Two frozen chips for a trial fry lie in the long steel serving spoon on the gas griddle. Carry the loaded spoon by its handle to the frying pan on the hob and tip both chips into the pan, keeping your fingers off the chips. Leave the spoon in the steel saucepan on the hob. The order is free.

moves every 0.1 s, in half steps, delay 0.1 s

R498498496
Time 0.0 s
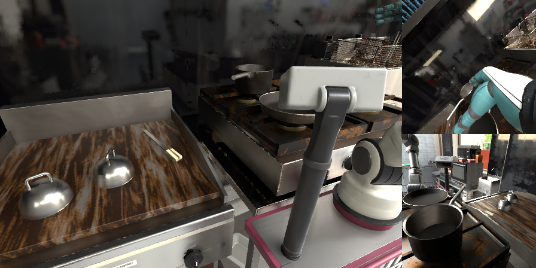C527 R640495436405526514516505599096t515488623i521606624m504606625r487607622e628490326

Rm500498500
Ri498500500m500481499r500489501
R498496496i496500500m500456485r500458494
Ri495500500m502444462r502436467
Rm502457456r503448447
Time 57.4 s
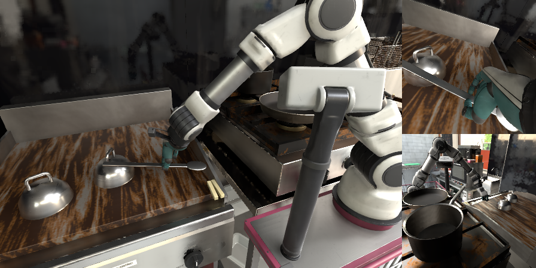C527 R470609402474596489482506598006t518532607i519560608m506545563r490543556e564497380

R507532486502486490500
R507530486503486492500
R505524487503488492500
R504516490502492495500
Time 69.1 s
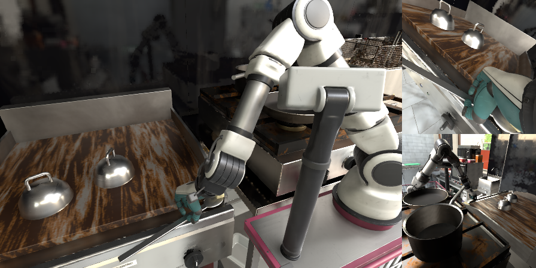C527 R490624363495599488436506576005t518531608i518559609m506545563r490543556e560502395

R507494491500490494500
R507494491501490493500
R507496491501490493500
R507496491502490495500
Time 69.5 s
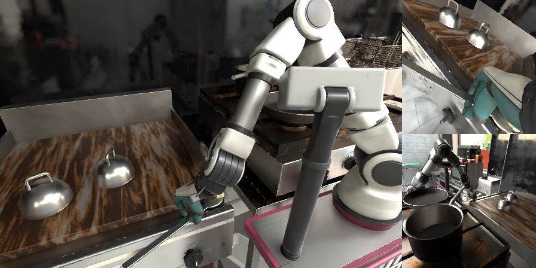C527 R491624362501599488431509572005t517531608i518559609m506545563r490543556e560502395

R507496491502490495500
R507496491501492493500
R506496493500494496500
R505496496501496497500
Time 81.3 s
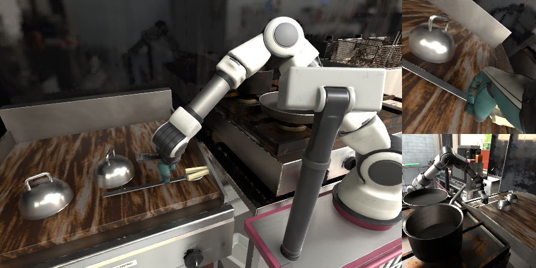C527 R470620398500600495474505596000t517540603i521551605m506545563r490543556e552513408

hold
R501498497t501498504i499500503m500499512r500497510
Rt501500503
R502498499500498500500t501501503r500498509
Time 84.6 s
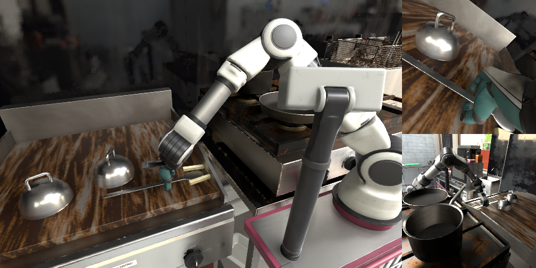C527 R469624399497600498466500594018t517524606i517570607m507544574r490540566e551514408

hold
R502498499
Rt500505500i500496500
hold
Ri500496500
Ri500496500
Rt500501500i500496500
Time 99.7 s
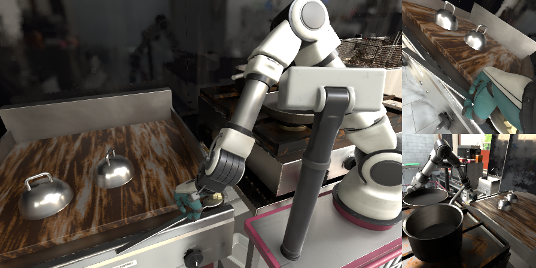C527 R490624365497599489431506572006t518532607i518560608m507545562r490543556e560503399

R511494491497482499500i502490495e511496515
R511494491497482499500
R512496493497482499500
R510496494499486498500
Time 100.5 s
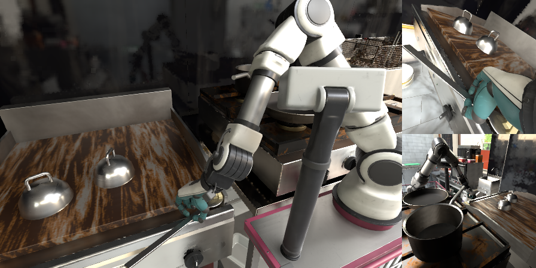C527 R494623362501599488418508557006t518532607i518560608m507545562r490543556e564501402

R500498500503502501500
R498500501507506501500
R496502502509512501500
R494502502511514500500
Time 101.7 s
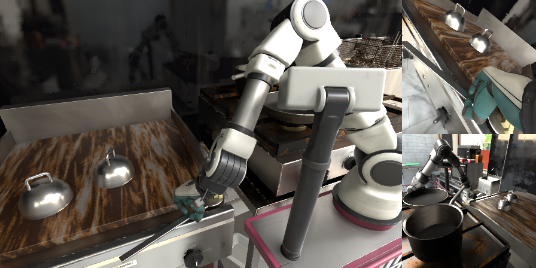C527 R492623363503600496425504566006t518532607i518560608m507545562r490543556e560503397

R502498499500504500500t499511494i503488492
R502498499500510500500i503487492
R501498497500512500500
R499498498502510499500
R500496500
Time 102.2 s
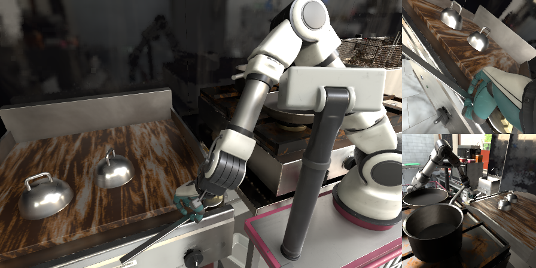C527 R492623363503600496429505571006t518532607i521560608m507545562r490543556e559503397

R500494500504502498500
hold
R502496499501498497500
hold
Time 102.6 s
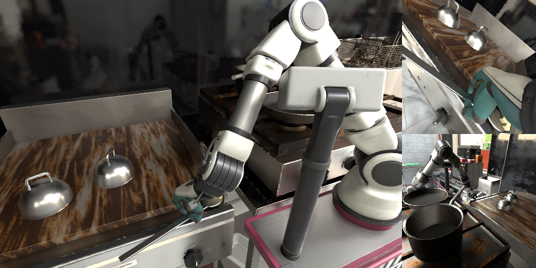C527 R492623363504600498432504573005t518532607i521560608m507545562r490543556e558504396

hold
hold
R502498499500504500500
R502498499500510500500
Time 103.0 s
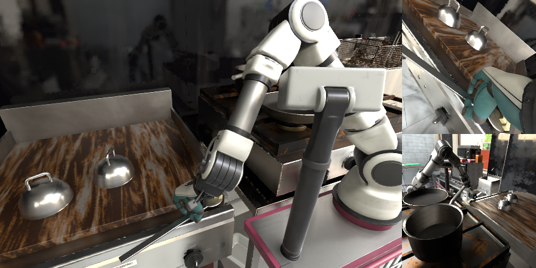C527 R492623363504600498431505573005t518532607i521560608m507545562r490543556e558504396

R500498500500512500500t500512493i499489493
R500498500500512500500
R501498497502510499500
R502498499502508499500
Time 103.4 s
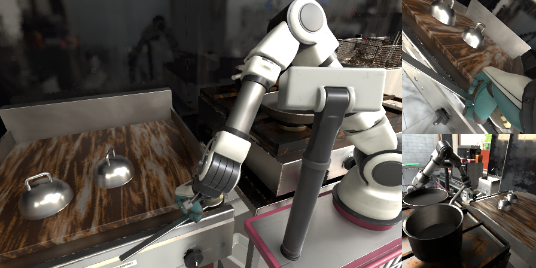C527 R492623364504600497438505578005t516532607i518560608m507545562r490543556e557504395

R501496497503504497500
R501496497503502497500
hold
R502496499502500499500
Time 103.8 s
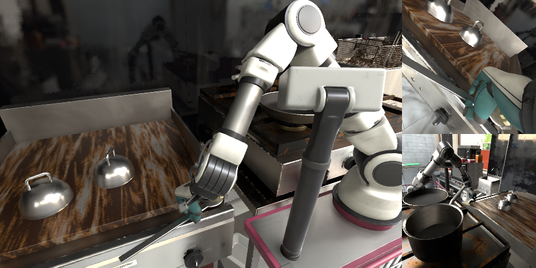C527 R492623363506600499441504580005t516532607i518560608m507545562r490543556e555505394

hold
hold
R504498500499500498500
R506496500497496499500
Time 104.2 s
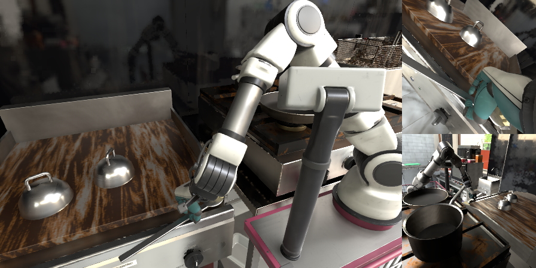C527 R492623364507600500441504580005t516532607i518560608m507545562r490543556e555505394

R509496501497494497500
R510494502497492497500
R510496504497492497500
R510496502497494497500
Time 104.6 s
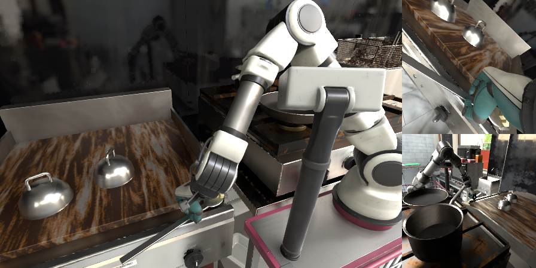C527 R493623364509600498437507577006t518532608i518560607m507545562r490543556e557504396

R503498503498496496500
R494498496t501506498i501495500
R486500493500496496500t500498504i499501505m499499512r500497510
R489498494i499500505
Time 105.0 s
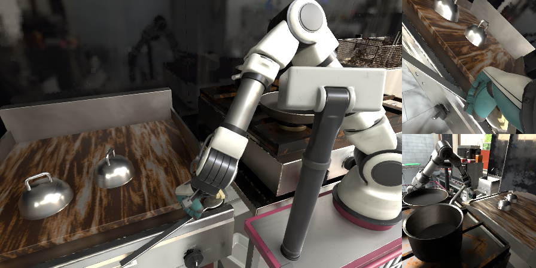C527 R493623364511599497435509576000t518540603i520552603m507545562r490543556e557504396

Rt500500502i499499502r500498509
Rt500504501
Rt500493500i499510499
Rt499486501i498517500
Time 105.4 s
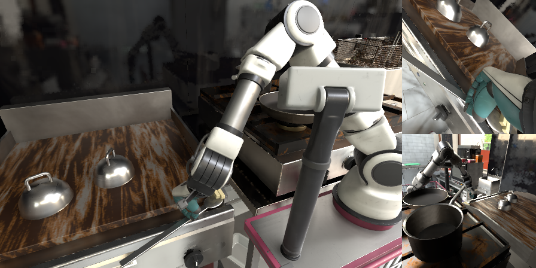C527 R491623363512599497434510575000t518539606i519552608m506543574r490540566e556505397

hold
Rt500491501
Rt500497499
hold
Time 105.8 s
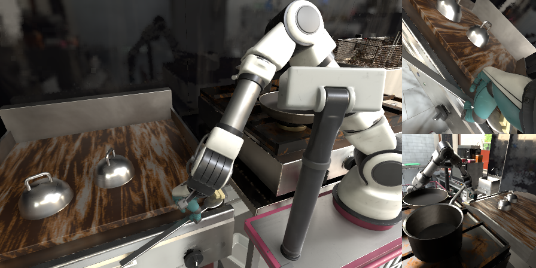C527 R491623363512599497434510575015t517526607i517569608m506544574r490540566e556505397

R502498499501500502500
R504500500501500508500
R506500500502502516500
R507500501501502519500e507492497
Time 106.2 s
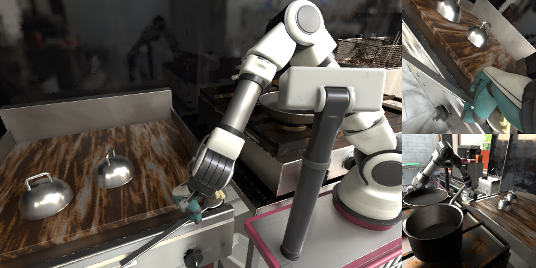C527 R491623364510599497434509575016t517525606i517569608m506544574r490540566e556505396

R507500501501500517500e504498505
R504504500500500511500
R503508497
R502510499
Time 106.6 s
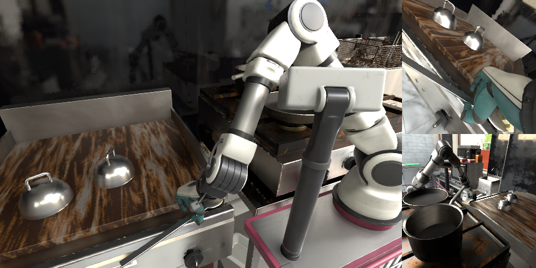C527 R492624364498600498434500575016t517525606i517569608m506544574r490540566e557504396

R502508499
R502508499
R501508497
hold
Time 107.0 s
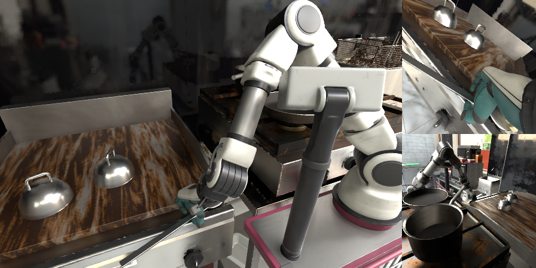C527 R492626364498600498434500575016t517525606i517569608m506544574r490540566e556505396

R502496499t500499501
hold
hold
hold
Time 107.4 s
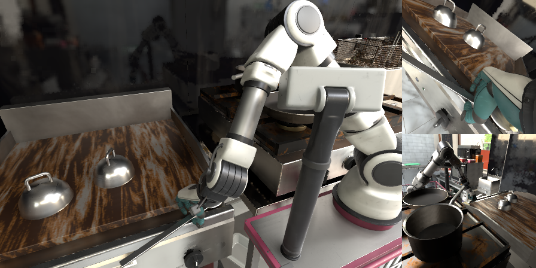C527 R492626364499600498434500575016t517525606i517569608m506544574r490540566e556505396

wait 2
Rt501505501i501495500
Rt501505500
Ri501495500
Ri500495500
Rt500501500i500495500
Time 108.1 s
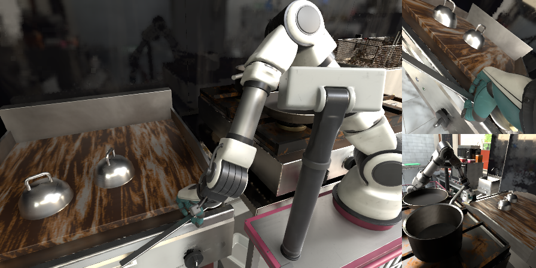C527 R492626364499600498434500575009t518529606i518564608m506544574r490540566e556505396

Rt500499500i500499499
Rt500501499i501496497m500500499r500500499
Rt500505497i501492495m500500497r500500497
R501500497t501508496i502489494
Rm500500497r500500497
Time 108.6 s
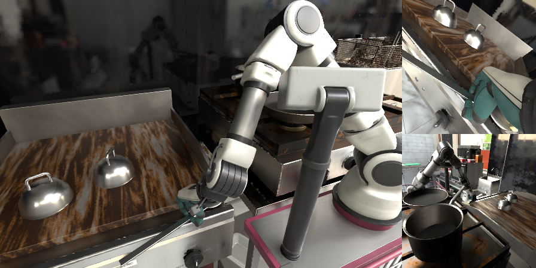C527 R492626364498600498434500575006t518532605i518562608m506544572r490540564e556505396

Rt501507498i502488495m500500497r500500497
Rm500500497
Rm500500497r500500497
Rm500500497r500501497
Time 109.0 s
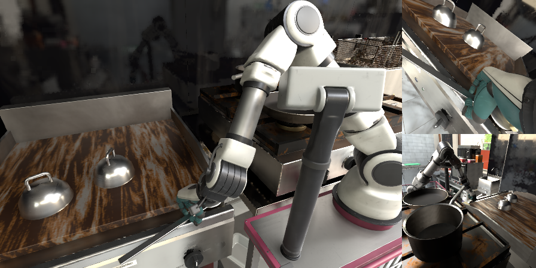C527 R492626364498600498434500575004t518533605i518562608m506544568r490540561e556505396

Rm500500497
Rm501500497r500501497
Rm501500497
hold
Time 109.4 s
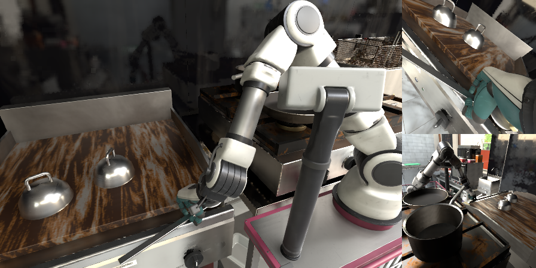C527 R492626364498600498434500575004t518533605i518562608m506544565r490541558e556505396

Rm500501498r500501499
R501498497500500500500
R503498497499502503500
R504496494
R505496496499504503500
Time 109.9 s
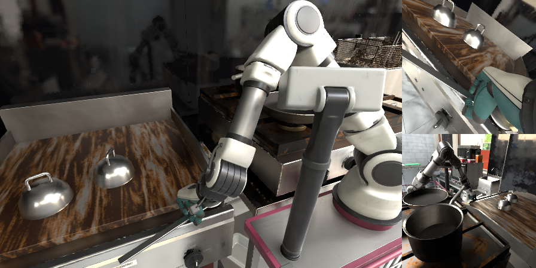C527 R492626364497600498435500576005t518533605i518562608m507545563r490542556e556505396

R507496495499504503500
R509496496499502503500
R507494497
R507494497r500501499
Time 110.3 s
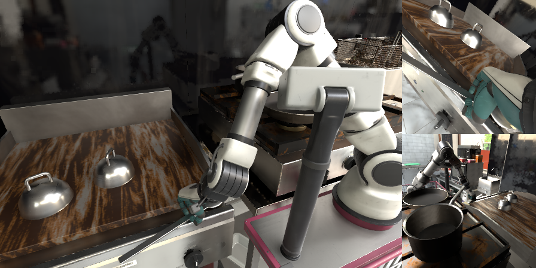C527 R492626364496600497437500578005t518533605i518562608m507545563r490542556e556505395

R507490497499500498500
R504488498t500509496i502488494
R503488501499500498500t500510495i502489495
R503488501499500498500
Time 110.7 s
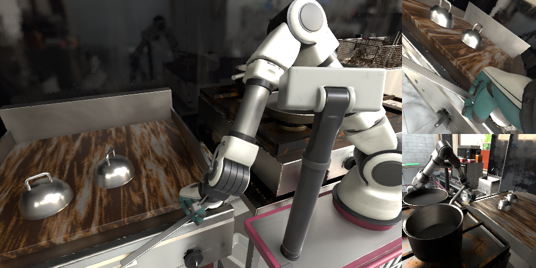C527 R493625364497600496437501578004t518532606i518559607m507545563r490543555e557504395

R503490501499500498500t500511494
hold
hold
hold
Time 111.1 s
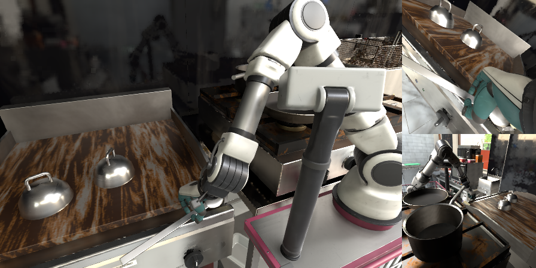C527 R493624364498600495437502577004t518532607i518558607m507545563r490543555e558503396

R502498499502498499500
R506498498503496501500e498504510
R510500498503494501500t500511492i502491496e495508515
R512502497503494503500t500510493i502492497e495508515
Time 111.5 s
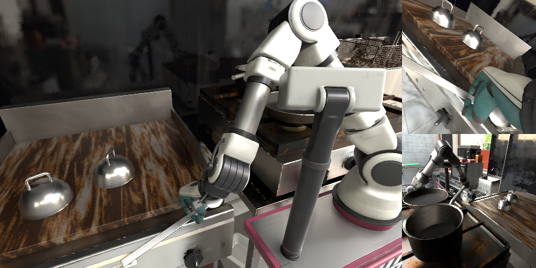C527 R493624363498600496435501576004t518532608i518558607m507545563r490543555e558504396

R500496500500502500500t500506496i501496498e500498496
Rt499500500i499499500
Rt499498500i499501500
Rt500495501i499504499
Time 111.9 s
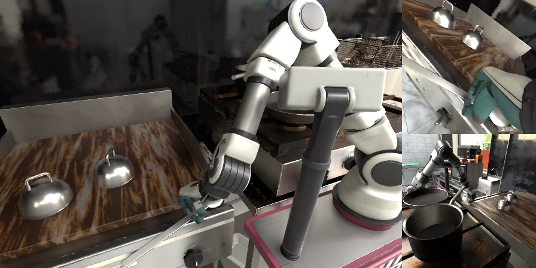C527 R493624363498600497435501576005t518531608i518559608m507545563r490543555e558504397

Rt500494500i499507499m500499502r500499502
Rt500496499i499507499m500499506r500498506
Rt499499499i499504501r500498507
Rt499501499m500500506r500498507
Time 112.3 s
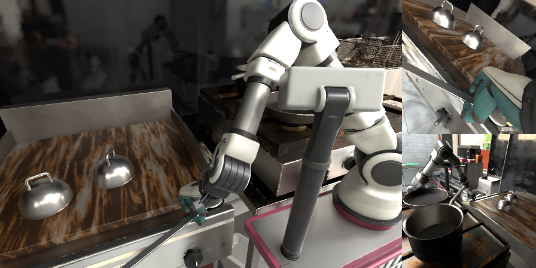C527 R493624364498600496435501576013t518526607i518566607m507544566r490542559e558504397

Rm499500506r500499505
hold
Ri500501500m500500504r500500502
R501500497501496502500
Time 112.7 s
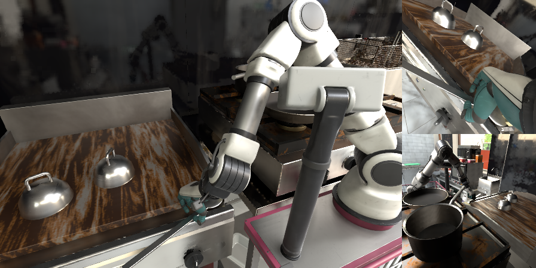C527 R493624364498600496435501576013t517527607i517566608m506543573r490540565e558504397

R500504496
R500506496503498501500
R501506497
R501506497
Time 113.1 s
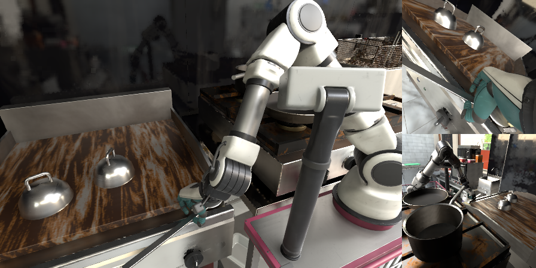C527 R493625363497600498434500575013t517527607i517567608m507544574r490540566e557505396

R502508499
R502508499
R502506499
R502496499
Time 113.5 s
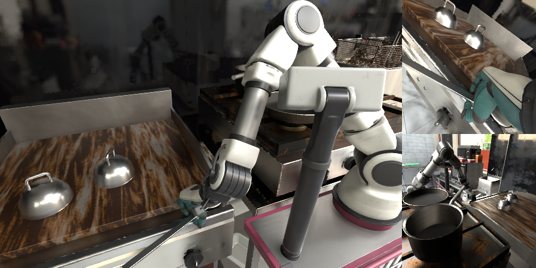C527 R493626363497600498434500575013t517527606i517567607m507544574r490540566e556505396

Rt500499500
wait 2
R501498497
hold
Rt500505500i500495500
hold
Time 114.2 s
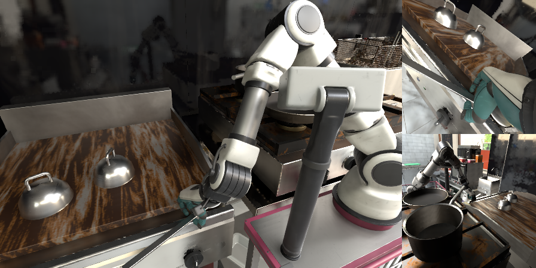C527 R493626363497600498434500575014t517526606i517567608m507544574r490540566e556505396

hold
Rt500502500i500495500
Rt500501500i501495500
Rt500498500i500499500
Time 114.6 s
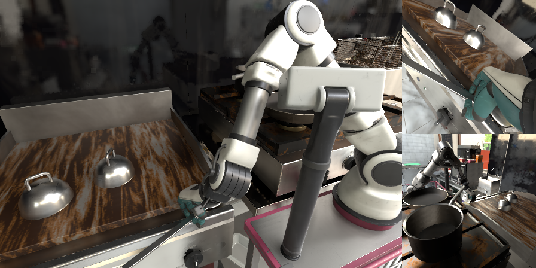C527 R493626363497600498434500575007t517531606i518562608m507544574r490540566e556505396

Rt500501498i500498498m500500499r500500499
Rt501506497i501495496m500500497r500500497
Rt501509496i502492495
Rt501507497m500500497r500500497
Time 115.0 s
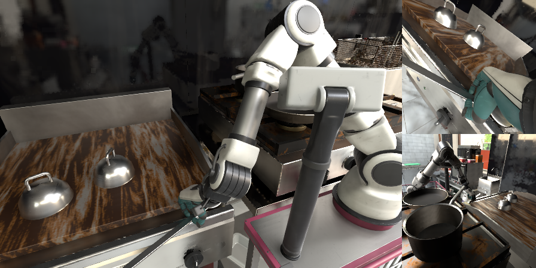C527 R493626363497600498434500575005t518532605i518561607m507544572r490540563e556505396

R500500500t501509497i502490496m500500497r500500497
Rm500500497
Rm500500497r500500497
R501498497i501490495m500500497r500501497
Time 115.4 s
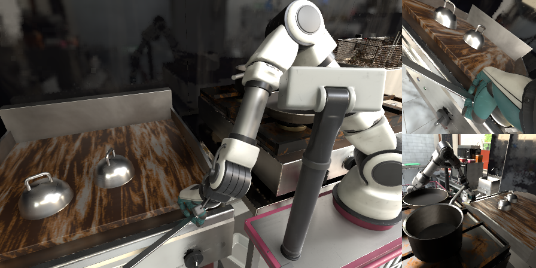C527 R493626363497600498434500575005t518532606i519561608m507544569r490540560e556505396

hold
Rt500509496m500500497r500501498
hold
Rm500500497r500501498
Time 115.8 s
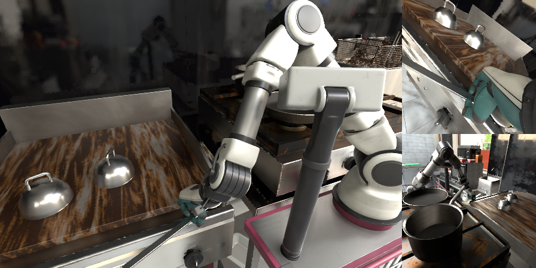C527 R493626363497600498434500575005t518532606i518561608m507544565r490542557e556505396

hold
R502496499
R500496500m500501499r500501499
R500494500499502503500
R502492499500502504500
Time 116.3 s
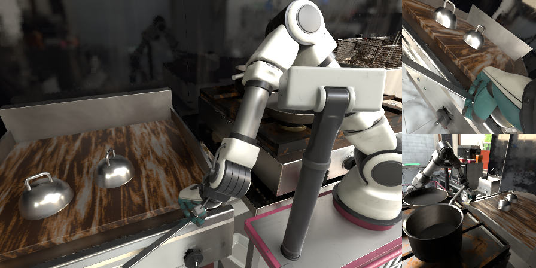C527 R493626363497600497434500575005t518532606i518561608m507544563r490543556e556505396

R502490499
R501488497499500498500
R501490497
R501492497e501502513
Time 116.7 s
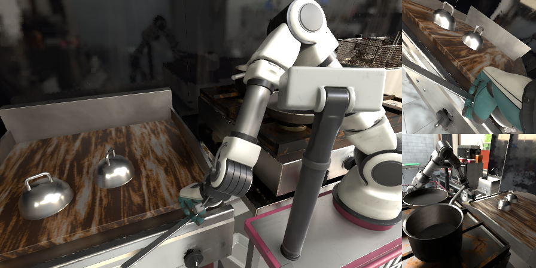C527 R493624363497600497434500575006t518532607i518561608m507545563r490543555e558504396

R502494499e498506516
hold
hold
hold
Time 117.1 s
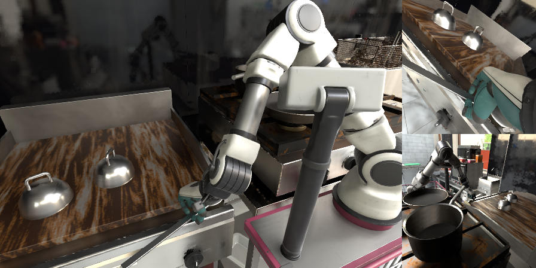C527 R493624363497600497434500575006t518532607i518561608m507545563r490543555e557505398

hold
R500496500497500499500
R500496500495500498500
R501496502493500499500
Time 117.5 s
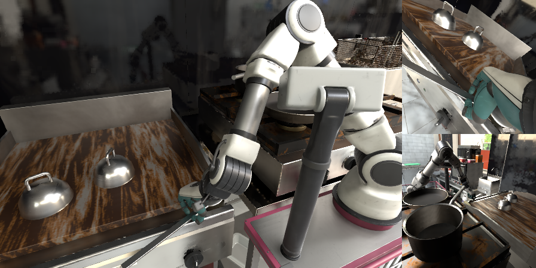C527 R493624363497600496434501575006t518532607i518561608m507545563r490543555e557505398

R501498502493502499500
R501498502492502497500
R500498500
R498496501497500499500
